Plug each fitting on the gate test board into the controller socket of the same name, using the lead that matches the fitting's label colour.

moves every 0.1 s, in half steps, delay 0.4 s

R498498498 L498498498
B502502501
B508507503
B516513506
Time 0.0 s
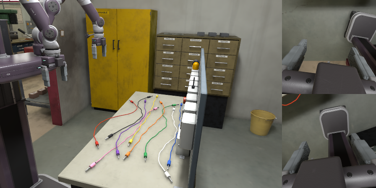C520 R396574489500600500455500411094e361458475 L427564608499600499455499411094e392456574

B523520509
B530526512
B536531514
B540536516
B544540518
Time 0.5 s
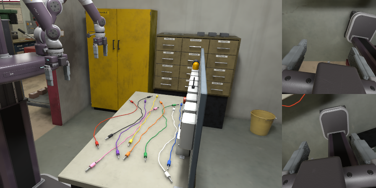C520 R401574491500600500456500410094e365458477 L430564611500600499456499410094e396457576

R500500500 B547542519
B549543520
B550544520
B550544520
B547542519
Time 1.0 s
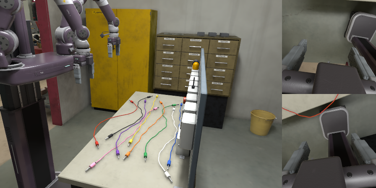C520 R432574503500600500462500408094e393458486 L453564625500600499462499408094e419457587

B544539518
B540535516
B535530514
B529526512
B523520509
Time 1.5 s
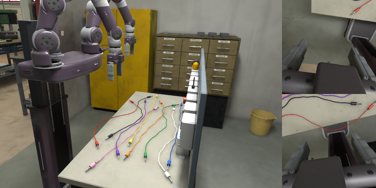C520 R464575519499600500468499405094e430458501 L477565642499600499469499405094e448456603

B516513506
B508506503
hold
hold
hold
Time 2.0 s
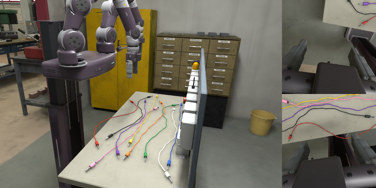C520 R488575533499600500473499404094e454458512 L495565656499600499474499404094e466456615

hold
hold
hold
hold
hold
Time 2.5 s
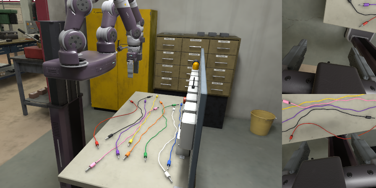C520 R488574533500600500474500403094e456458513 L494564657500600499474499403094e468456617

hold
hold
R500502500 L500502500
R500512500e500514500 L500512500e500514502
R498524498e498526500 L498524498e500528500
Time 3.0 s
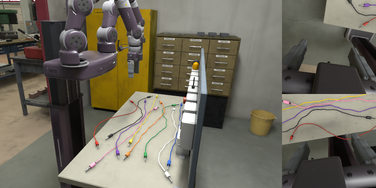C520 R489574534499600500474500403094e456458514 L495564657500600499474499403094e468456617

R496536497e500536500 L497534495e500538500
R498546498e504544503 L498542498e501542504
R498552498e507548505 L498550498e505546507
R500544498e504542503 L498544498e501544504
R498538498e500540500 L498538500e500542500
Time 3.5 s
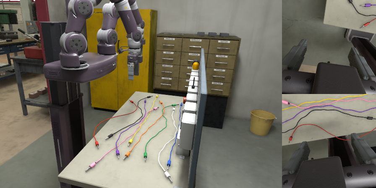C520 R489579534500600500474500403094e456461514 L495569657500600499474499403094e468460617

R498538498e498540500 L498536500e500540500
R498538498e500540500 L498538498e500540500
R498538498e500540500 L498538498e502542500
R498538500e500540500 L500538498e500540500
R498538500e498540500 L498536498e500540500
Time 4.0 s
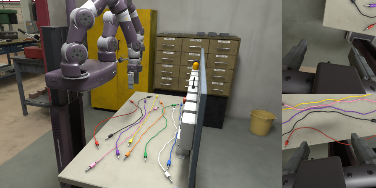C520 R489592534499600500474499403094e458473514 L495581657500600499474499403094e469471618

R498538498e500542500 L498536500e500540500
R498538498e500540500 L498538498e500542500
R498540498e502540502 L498538498e502542502
R498538498e500540500 L498536498e500540502
R500532500e496538497 L498532498e498538498
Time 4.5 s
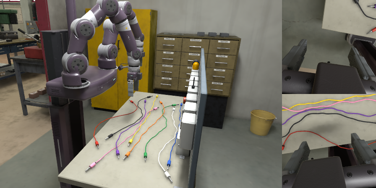C520 R489603534499600500474500403094e457485514 L495593657500600499474499403094e469483618

R500522500e492530497 L498522498e497532495
R498510498e494516497 Le498518498
L498500500
hold
hold
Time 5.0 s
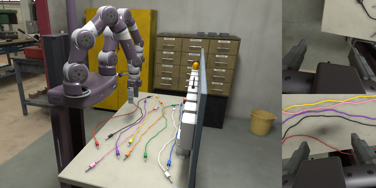C520 R489613534499600500474500403094e457496514 L495603657500600499474499403094e468494617

hold
E499500
E486504
E459510
E431518
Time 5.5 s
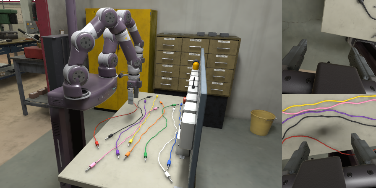C520 R489614534499600500474500403094e456498514 L495603657500600499474499403094e468496617

E415522
E420521
E445514
hold
hold
hold
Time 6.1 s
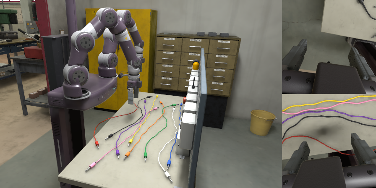C520 R489614534499600500474500403094e456498514 L495603657500600499474499403094e468496617

hold
hold
hold
R503502482499508496460 L506502484499486496460
R509504464498518492460 L516508469498472492460
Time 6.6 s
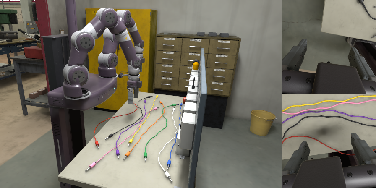C520 R489614534499600500474500403094e456498514 L495604657500600499474499403094e468496617

R516508437498522492460 L530512450499466490460
R524510413496520493472 L544516434499466490473
R528512399495520491500 L550518426500466492500
R527512397495522491500 L552520425499466490500
R528512399493522491500 L550520424501468489500
R526512399493520491500 L550518426501468489500
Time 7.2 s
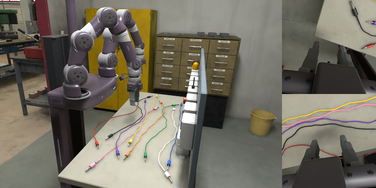C520 R491615526503600499463500407048e457497510 L499605651504600499491499400042e469495614

R527510395493520491500 L551520424500466492500
R529510394492522492500 L551520424500466494500
R529510396492522492500 L553518423503466497500
R527510395492520492500 L553518423505466496500
R527510395492520492500 L555518422509468493500
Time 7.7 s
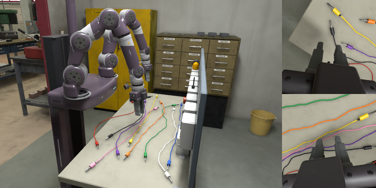C520 R499619496510599494444500417027e462499498 L514612629512599503526500404027e475495606

R528510397492522492500 L551520424508468490500
R529508396490522492500 L552520425506466484500
R528508397490522494500 L554520425503466482500
R528508397492522494500 L554518427503468487500
R529508396490520494500 L554520427503468489500
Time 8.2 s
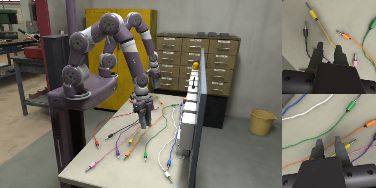C520 R508623469515598486429500430027e466504484 L529618609513598514555504417027e487499594

R529510396490520494500 L554520427504468491500
R527510397490522494500 L554518427507466494500
R528508399490522494500 L553518429507466494500
R526506408490520494500 L549518437507468494500
R519504433490520494500 L537512454507468494500
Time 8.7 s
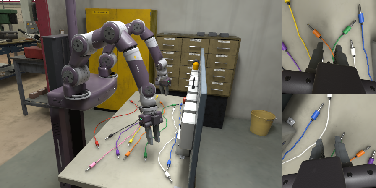C520 R515626444516596477417500444027e470512471 L542623590518596523577501436027e493510580

R514500459491520496500 L525506470505470496500
R507498481493512498500 L511502487503482497500
hold
hold
L499498502
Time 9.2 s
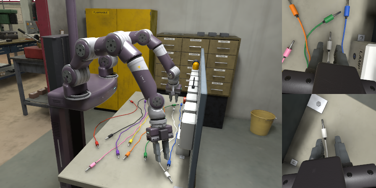C520 R523629418514593466407500463027e475522461 L557629572512592536594501467027e503523566

hold
hold
L499498502
R497496503
hold
hold
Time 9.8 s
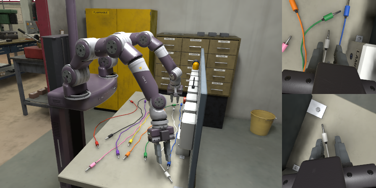C520 R523629416513592464406500466027e475523460 L558629571511592538596500472027e505526564

hold
R507514502 L496514501
R513530503 L496532501500498500500
R516548504 L496548499
R518556503 L496556499
R511548501498498499500 L496550501
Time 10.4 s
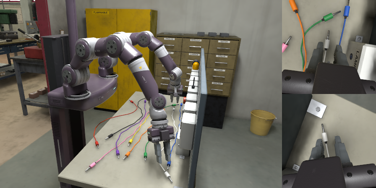C520 R523629417513592464406500466027e475523461 L558629571511592538596500472027e505526564

R501534502 L498534501
R497520503 L498520501
R499510502 L498510501
hold
R498500501
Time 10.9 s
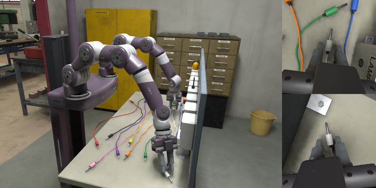C520 R527642417513592463406499466027e480534459 L557642571510592538596500473027e508534563

R498498501500500500473 L499500502500500500473
hold
hold
L501500502
hold
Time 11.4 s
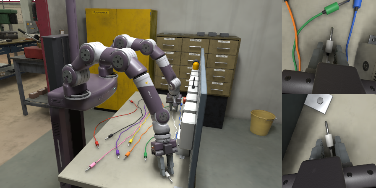C520 R527645417513592463406500466027e481537459 L557645571511592538596500473027e509537562

hold
R495492505 L497492497
R493486512 L493484490
R487474522500494500500 L489472482500510500500
R481464530499486502500 L483462478500522500500
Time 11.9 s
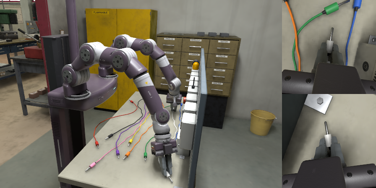C520 R527645417513592463406500466013e481537459 L557645571510592538596500473013e509537562

R471456537499482502500 L477450477500532500500
R462454544499480504500 L473442476500536500500
R457454547499478504500 L469438477501536502500
R455454548499476504500e464442527 L469434477501538502500e475468501
R455454548499476504500 L469436477501538502500
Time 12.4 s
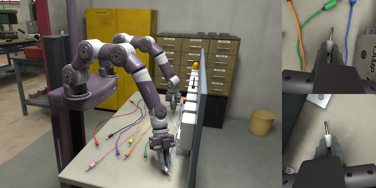C520 R525640421515592463408499461013e478531462 L555639567514592537594500465012e505531561

R458456551499478504500 L468434476498538501500
R470464556497478503500 L471440471498538501500
R486474562497478503500 L473444462500538500500
R502486566499476504500 L476448451500538500500
R514492567499476504500 L479452446501538502500
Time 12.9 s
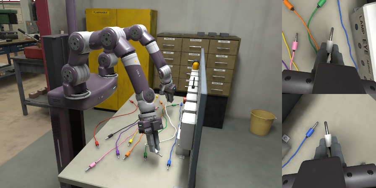C520 R514627434520592466419496442013e467516470 L547623561526592530575500434012e492515562

R519494569499478502500 L480454443501538502500
R518494572499476502500 L480452441501538502500
R519494567498476501500 L480454443500538500500
R521496563498476501500 L487458445500538500500
R532500549499476502500 L507472450499538502500
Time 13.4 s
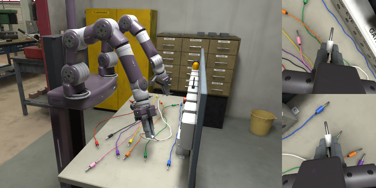C520 R512621450524592468433492426013e461509480 L540608549535592518546500411012e479503563

R542504532499478502500 L529488455499538502500
R551508519498478501500 L549500459500538500500
R552510508498476501500 L555508466499538498500
R540506501496478501500 L544506478499538498500
R523502500496480499500 L528502488499536498500
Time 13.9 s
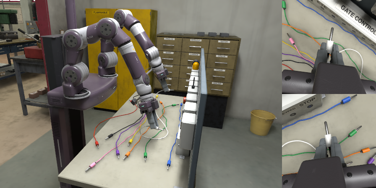C520 R518620467529591472452489413013e463509488 L537597534539592505512500401012e473497562

R508498500498486499500 L510498499499522498500
L501498502
hold
hold
hold
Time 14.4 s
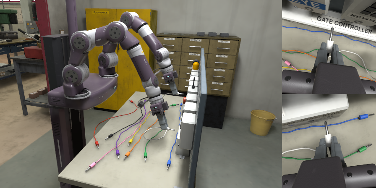C520 R530623470533591476471486405013e471512487 L550598526538592491476500403012e482500560

hold
L496498501
R496498501
hold
hold
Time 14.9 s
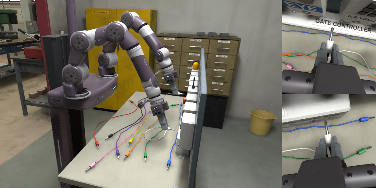C520 R530623469534591477473486405013e471512487 L550598526538592490473500404012e482500560

hold
R504512513 L495498483
R509528526502500499500 L494500462
R512540530 L494500454498500501500
R512546528 L494500456
R508540523499500498500 L498500463
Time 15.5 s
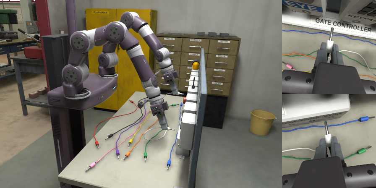C520 R530623470534591477473486405013e471512487 L550598526538592490473500404012e482500560

R506528515 L504500476
R506512507e515512502 L509498487e505508495
R506502500 L509498495
R508498498 L510498497
R510498497 L510498497
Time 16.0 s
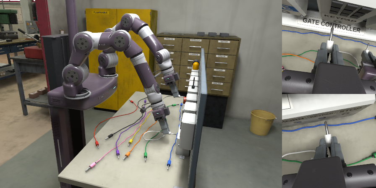C520 R533634476534591477473486405013e475522491 L549599515538592489473500404012e483503555

R510498497 L508498500
R510496497 L508498500
R504498499 L504498499
hold
L498498501
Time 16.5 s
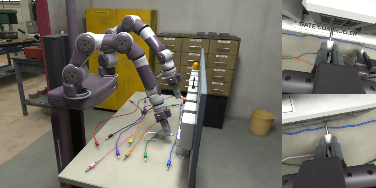C520 R535636477534591477473486405013e478524491 L552599513537592489473500404012e485505553

hold
R500498500 L500498500
R512498497 L508498498
R523498494 L517498495
R525498493499500498500 L523498494499500498500
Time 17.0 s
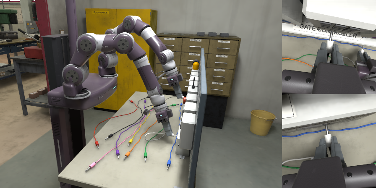C520 R537635476534591477473486405013e479524491 L554599512538592489473500404012e486505553

R529498492 L527498493499500496500
R529498492499500496500 L527500493
R535498490 L533498491498500494500
R540498489 L539498489
R546498487 L544498488
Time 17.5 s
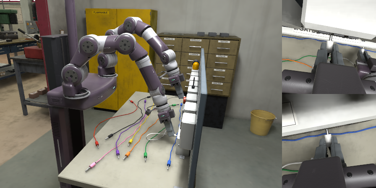C520 R539636475534591477473486405013e482525490 L556599512537592489473500404012e488507552

R552498486500500492500 L546500487
R552502486 L546500487496500493500
R544502488498500492500 L540498489
L535496490497500490500
hold
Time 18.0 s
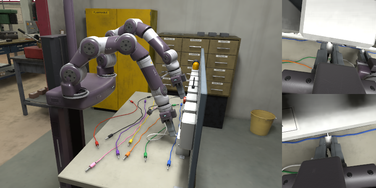C520 R541635475533592477473486405013e485525489 L558599511536593490473500404013e491510551

hold
L534496488
L536496488497498490500
L538496487
L540496487
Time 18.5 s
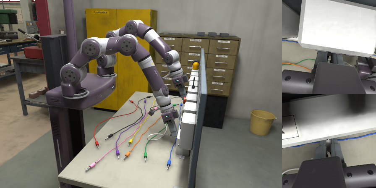C520 R544635474534591477473486405013e486526489 L560600511537593490473500404012e492511550

hold
hold
L542494486
L544494486495502489500
L544494486494500487500
L546494485494500485500
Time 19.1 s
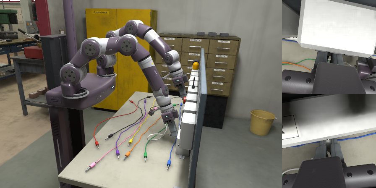C520 R544635474534591477473486405013e486527489 L560600511537593491473501404012e493511550

L546494485494500485500
L548494485494502485500
L548494485494504487500
L548494485495504489500
hold
L548494485495502489500
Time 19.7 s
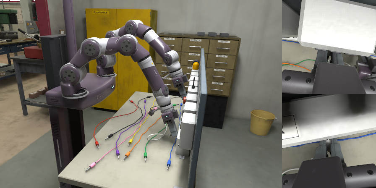C520 R544635474534591477473486405013e486527489 L560600511538592490473501404012e492511550

hold
hold
R517500495499500496500 L525494491496502493500
R502498499499500498510 L505496496496502495500
R500498500499502498506 L500496500
hold
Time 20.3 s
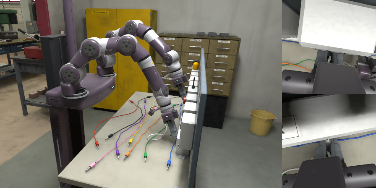C520 R544635474534591477473486405013e487527489 L560600511538592490473501404012e493511550

R502498499499500498500
L501496498499500498500
hold
R500498500
R495498504
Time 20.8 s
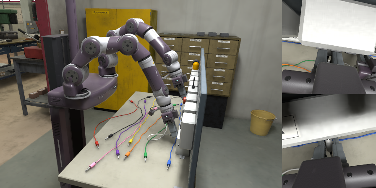C520 R543635474534591477473486405019e484525489 L560600511539591489473500404012e490508551

R489498505
R487498504 L500496500
R486500502
R490500503
R496498501
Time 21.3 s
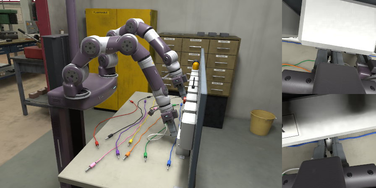C520 R543635474534591477473486405019e483525489 L560600511539591489473500404012e490509551

hold
R498498501500500500482
hold
hold
hold
hold
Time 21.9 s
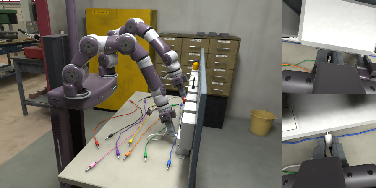C520 R541636475534591477473486405019e482525490 L560600511539591489473500404012e489509551

hold
R508498498 L504496499
R515496496499500498500 L505496496
R523496494499500496500 L507496496
R531494491498500494500 L509496495
R537494490 L511496495
R540494489499500490500 L513496494
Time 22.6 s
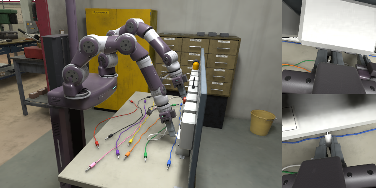C520 R541635475534591477473486405013e482525490 L560600511539591489473500404012e490509551

R539494489
hold
hold
R512496497499500496500 L502498499
R496498501499500498500 L492498502499502498500
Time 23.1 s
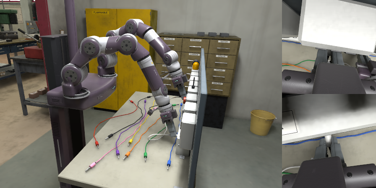C520 R542635475533591477473486405013e484525489 L560600511539592489473500404012e491510551

R490498503500500500500 L488498503
R490498503
R498498501 L496498501
R504498499499500498514 L504498499500500500514
hold
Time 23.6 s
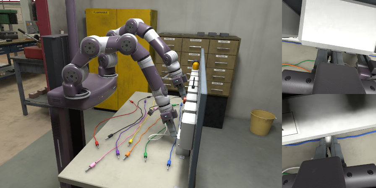C520 R542635474534591477473486405013e483525489 L560600511539591489473500404012e490508551

R498498501500500500500 L500498500
L499498502
hold
hold
hold
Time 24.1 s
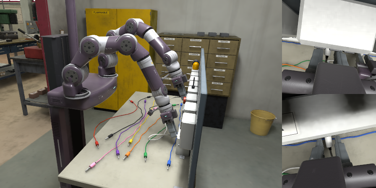C520 R542635474535591477473486405027e483525489 L560600510539591489473500404026e490509551

hold
R494494500 L493492506
R489488499 L487484512
R481480497500506500500 L469474523500496500500
R472470495500512500500 L449472535500490500500
R460466499502520499500 L426476541500488500500
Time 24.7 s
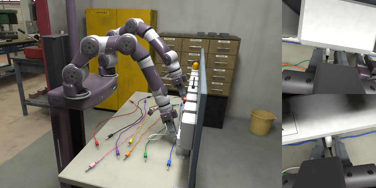C520 R542635474534591477473486405027e483525489 L560599510539591489473500404026e489508551

R452462507504526499500 L409482546501488502500
R448460516504526499500 L404488549501488502500
R449460525502526499500 L407494553501488502500
R447464527502528499500 L413496559501488502500
R445468526502528499500 L422500569501486502500
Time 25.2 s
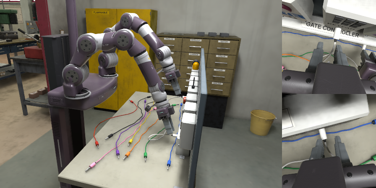C520 R538630473533591475467487407027e478519490 L552594516540591491477500403026e480500557

R441480518504528499500 L439508573501486502500
R438492509504528499500 L460516573502488501500
R435498504502528499500 L486528578502488501500
R436500501502526499500 L508536581502488501500
R444500493502526499500e481486499 L519540584504488501500
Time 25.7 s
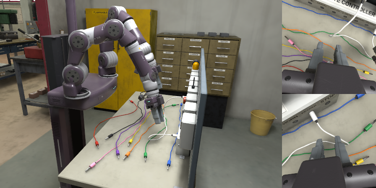C520 R522619479527591469442490419027e467509495 L525592533541591495490499401026e462493569

R451498480501528498500 L524540587509486502500
R463496465501528498500 L526540588509486502500
R475494449502528499500 L525540591510488499500
R481492439502528499500 L526540593510488499500
R482492436501526498500 L528540594510486499500
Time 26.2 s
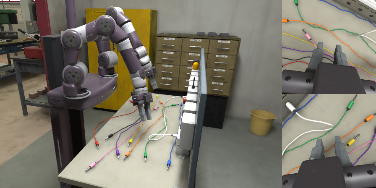C520 R506618480520592465423493437027e458505496 L523600555540592501501500400026e460494576

R490502441501526498500 L536540584508486500500
R499514444499528498500 L548542568508488500500
R513532449499528496500 L569548545506488500500
R523544456499526496500 L584550525502488499500
R528548459499526498500 L591550512493488498500
